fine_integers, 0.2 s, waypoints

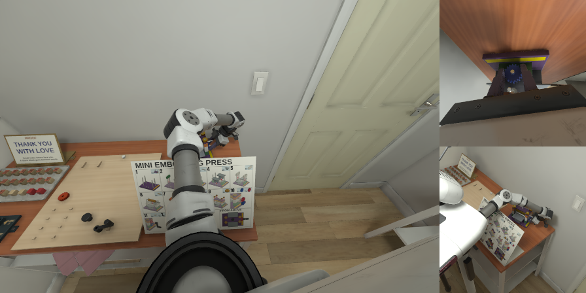R 836 -119 48, 13 62 -77, -98 -3 -20, 33. Base. Head -15 46. Camera 248 -20 655, 67 -18 -72, -26 -97 0
83605,-11935,4799,-18641,16830,4474,3294,0,0,0,-2631,8023

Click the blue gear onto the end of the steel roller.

83578,-12237,4808,-18686,16903,4414,2215,6,-33,-16,-2609,8030
